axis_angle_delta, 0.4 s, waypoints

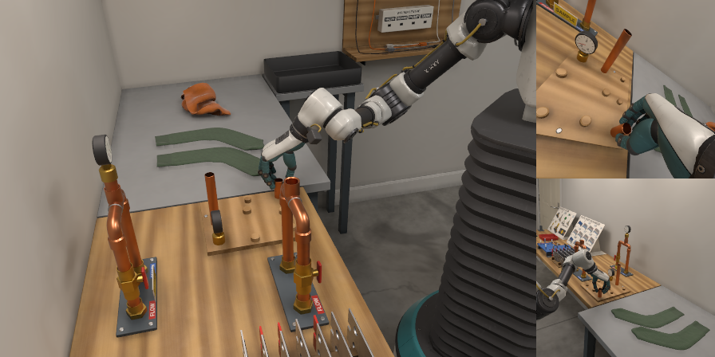R 435 -486 855, 0 0 -100, 63 -77 0, 17, tips 15 30 125, 21 62 126, 4 62 125, -13 60 122, -27 61 110. Base. Camera 1144 163 1447, -62 -60 -52, -68 74 -4

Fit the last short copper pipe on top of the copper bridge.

position: 0.0 0.0 0.0; gripper: 0.1; thumb: 0.0 0.8 -0.2; index: 0.0 -0.6 -0.2; middle: 0.0 -0.1 -0.1; ring: 0.0 -0.5 0.0; little: 0.0 -0.3 0.0
base: 0.0 0.0 0.0
